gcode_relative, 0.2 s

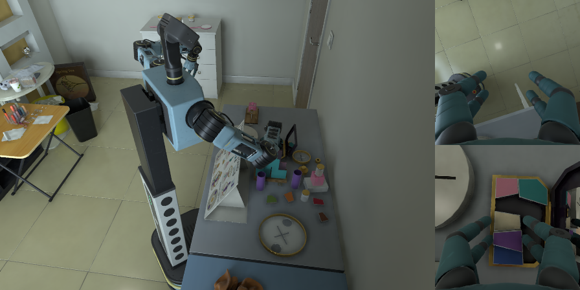R 539 -30 815, 24 33 -91, 82 -58 1, 50, tips 19 -33 131, 19 33 131, -19 32 131, -19 -32 131. L 340 580 1022, -18 27 -94, 84 54 -1, 67, tips 19 42 131, 19 -42 131, -19 -41 131, -19 42 131. Base. Camera -294 -975 1926, 35 66 -66, 87 -49 -3

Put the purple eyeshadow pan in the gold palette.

T1 G91 G1 X0.0 Y0.0 Z0.0 A0.0 B0.0 C0.0 S64.3
T1 M100 (middle) 0.0 3.3 -0.1
T1 M100 (ring) 0.0 -3.3 0.0
T2 G91 G1 X0.0 Y0.0 Z0.0 A0.0 B0.0 C0.0 S67.2
